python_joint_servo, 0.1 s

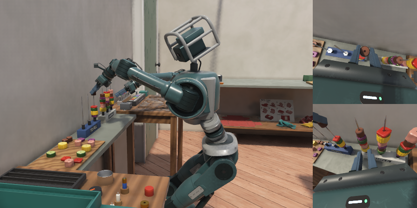R joints 102 80 -99 120 -111 35 28, 528 -281 950, 79 35 -50, 41 -91 -1, 16. L joints 114 -6 -102 64 -103 73 74, 609 -93 1001, 68 -1 -73, 0 -100 1, 27. Torso joints 259. Base. Camera -26 1418 1264, 17 -96 -21, -99 -17 0
right.servo_j([1.777, 1.403, -1.723, 2.099, -1.932, 0.611, 0.495])
right.gripper.move(0.016)
left.servo_j([1.985, -0.107, -1.784, 1.110, -1.802, 1.267, 1.290])
left.gripper.move(0.027)
torso.move(0.259)
base.move(0.000, 0.000, 0.000)

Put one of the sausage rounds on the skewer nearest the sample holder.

left.servo_j([1.933, -0.096, -1.826, 1.165, -1.858, 1.227, 1.364])
left.gripper.move(0.024)
